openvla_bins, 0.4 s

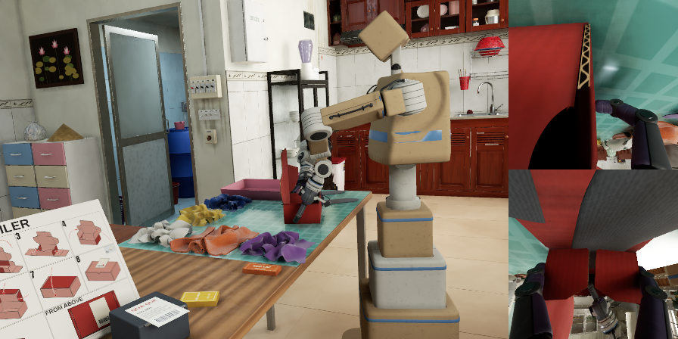R 217 138 1896, -9 78 -61, 98 -4 -19, 126, tips 0 -77 145, 0 72 147. L 153 199 1707, -44 87 23, -19 17 -97, 5, tips 0 9 128, 0 -12 129. Base. Camera 1287, -7 -98 -16

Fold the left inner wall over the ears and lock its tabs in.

128 128 128 128 128 128 238 128 128 128 128 128 128 128 128 128 128 128 128 0 128 128 128 128 128 128 130 166 127
